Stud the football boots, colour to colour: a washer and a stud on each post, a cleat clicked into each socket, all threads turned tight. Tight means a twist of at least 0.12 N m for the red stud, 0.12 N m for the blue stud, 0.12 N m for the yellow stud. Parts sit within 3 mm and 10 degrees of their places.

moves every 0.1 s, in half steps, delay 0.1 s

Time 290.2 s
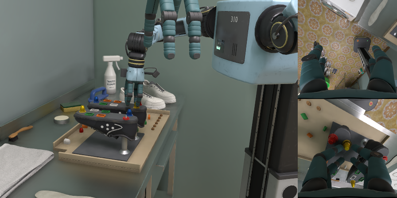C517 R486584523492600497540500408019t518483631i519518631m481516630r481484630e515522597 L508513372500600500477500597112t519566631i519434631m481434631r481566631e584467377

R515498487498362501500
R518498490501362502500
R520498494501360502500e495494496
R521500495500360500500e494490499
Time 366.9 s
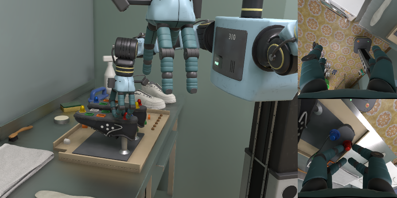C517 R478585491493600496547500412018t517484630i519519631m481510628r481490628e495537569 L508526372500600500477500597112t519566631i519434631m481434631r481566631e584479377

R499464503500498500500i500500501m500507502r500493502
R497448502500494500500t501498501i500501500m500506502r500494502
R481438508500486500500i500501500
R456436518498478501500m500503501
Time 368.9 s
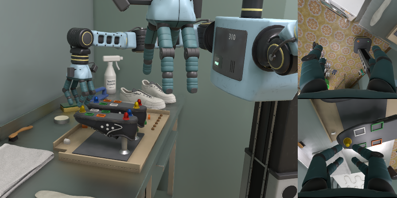C517 R440580505496600492588500452021t519481631i519519631m481519631r481482631e493532566 L508526372500600500477500597112t519566631i519434631m481434631r481566631e584480377

R501506502500498500500
R501514502
R503522501
R503526501
R503522501
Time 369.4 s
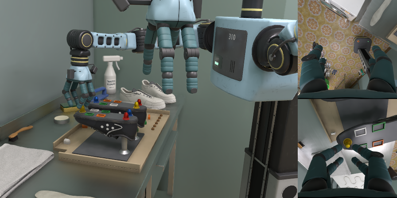C517 R440583504496600492588500453021t519481631i519519631m481519631r481482631e494533565 L508526372500600500477500597112t519566631i519434631m481434631r481566631e584480377

R502518503
R502510503
hold
hold
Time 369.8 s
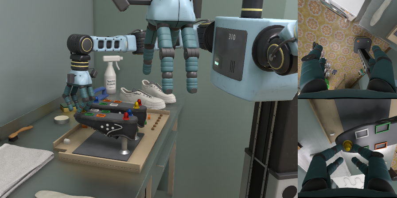C517 R440586504496600492588500453021t519481631i519519631m481519631r481482631e494534565 L508526372500600500477500597112t519566631i519434631m481434631r481566631e584480377

hold
R503498501498498501500t500505500i500496500m500496500r500504500
hold
Rt500505500i500496500m500496500r500504500
Rt500505500i500501500m500496500r500504500
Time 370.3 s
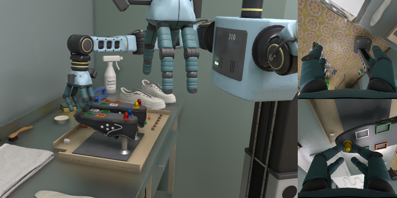C517 R440586504496600492589500454015t519485631i519517631m481516631r481485631e494534566 L508526372500600500477500597112t519566631i519434631m481434631r481566631e584480377

Rt500501500i500501500m500496500r500504500
Rt500507497i500490497m500492497r500508497
Rt500518491i500472487m500476487r500524487
Rt500527484i500460475m500466476r500534476
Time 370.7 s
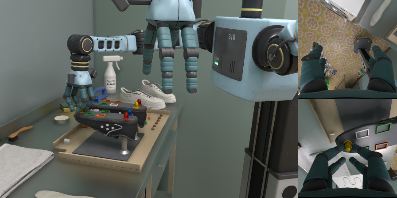C517 R440586504496600492589500454012t519487631i519516631m481509629r481491629e494534566 L508526372500600500477500597112t519566631i519434631m481434631r481566631e584480377

Ri500463476m500472480r500528480
R504498502501504502500t500524486i500465477m500475482r500525482
R501498504500528500500t500523487i500465478m500476483r500524483
R497498507500554500500e498494497
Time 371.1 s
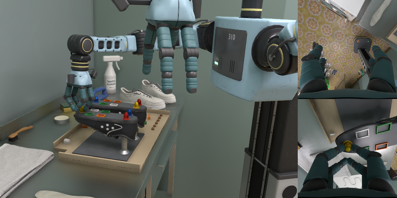C517 R440586505495600492587500450010t518488630i519515631m481505627r481495627e494534566 L508526373500600500477500597112t519566631i519434631m481434631r481566631e584480377

R496498508500574500500
R495498511500580500500
R498498508500558500500
R502498506500534500500
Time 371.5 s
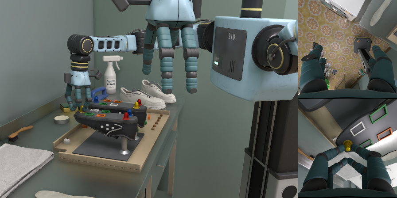C517 R438586506493600494560500420010t518488630i519515631m481505627r481495627e494533566 L508526372500600500477500597112t519566631i519434631m481434631r481566631e585479377

hold
hold
hold
hold
R503498501500500500500t501512495i500481491m500487493r500513493
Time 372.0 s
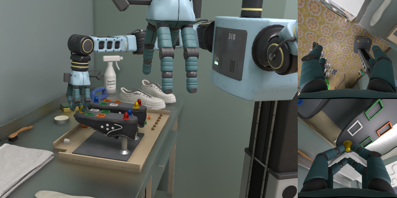C517 R438586506493600495556500417012t517487631i519515631m481506628r481494628e494534566 L508526373500600500477500597112t519566631i519434631m481434631r481566631e584479377

Rt500501500i500501500m500499500r500499500
Rt500498500i500502500m500502500r500498500
Rt500496500i500504500m500504500r500496500
Rt501494500i500505500m500508501r500493501
R504496502t501494500m500509502r500491502
R502486503t501497500i500501500m500509502r500491502
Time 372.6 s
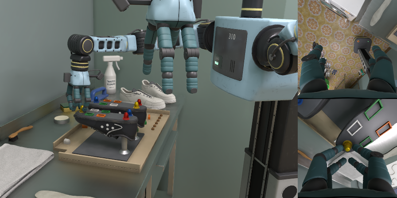C517 R438586506493600495556500417023t518481631i519520631m481513629r481487629e494534566 L508526372500600500477500597112t519566631i519434631m481434631r481566631e584479377

R503472505m500507502r500493502
R515458514
R529450529r500497501
R552448552
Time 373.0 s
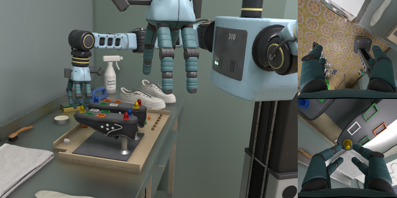C517 R440580508492600495556500417024t519480631i519520631m481519631r481481631e494532569 L508526372500600500477500597112t519566631i519434631m481434631r481566631e584479377

R571450573
R586458587m500501500
R592464592
R594474596
